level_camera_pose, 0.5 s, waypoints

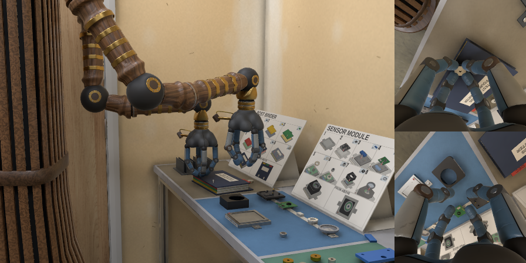R 168 365 1644, -1 100 1, 90 0 43, 40, tips 0 -30 179, 30 0 179, 0 29 178, -30 0 179. L 17 472 1896, 0 100 0, -18 0 98, 17, tips 0 19 178, 19 0 178, 1 -18 178, -19 0 178. Base. Camera 525, 0 16 99, 100 0 0
R542591661499600501590500543040t500500500i500500500m500500500r500500500 L504618724500600500482500598017t500500500i500500500m500500500r500500500 B500500500

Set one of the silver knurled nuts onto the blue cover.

L504618724501600500555500584002t500489494i484500491m500518490r514499493
